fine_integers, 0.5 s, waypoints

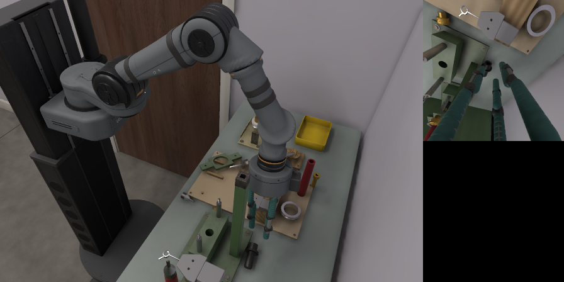R 619 -110 84, 6 -20 -98, 45 88 -15, 40. Base. Camera 654 -574 805, -26 68 -68, 93 36 0
61916,-10991,8381,6909,29405,-2725,4015,0,0,0

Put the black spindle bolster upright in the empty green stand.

60908,-13209,5180,13533,25072,-5983,4016,-1,-10,0
